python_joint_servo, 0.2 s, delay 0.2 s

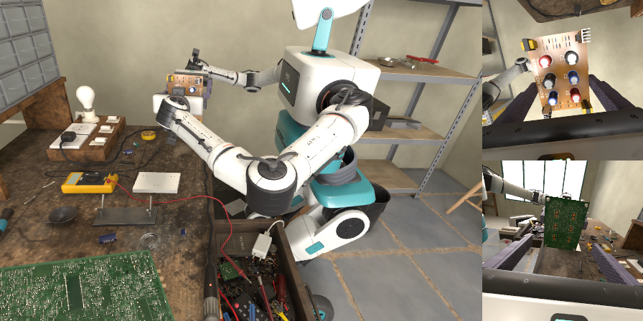R joints 37 55 -29 97 -40 69 -70, 459 -138 179, 3 99 -13, 100 -3 0, 128. L joints 72 45 -72 101 147 -41 111, 461 -36 203, -3 -99 -15, 100 -3 0, 110. Torso joints 212. Base. Camera 384 824 486, -12 -85 -51, -99 9 9
right.servo_j([0.654, 0.964, -0.506, 1.691, -0.706, 1.203, -1.224])
right.gripper.move(0.128)
left.servo_j([1.253, 0.782, -1.258, 1.758, 2.558, -0.723, 1.943])
left.gripper.move(0.110)
torso.move(0.212)
base.move(0.000, 0.000, 0.000)

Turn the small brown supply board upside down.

right.servo_j([0.590, 0.881, -0.491, 1.699, -0.666, 1.138, -1.290])
left.servo_j([1.056, 0.753, -1.070, 1.748, 2.596, -0.748, 1.845])
left.gripper.move(0.100)
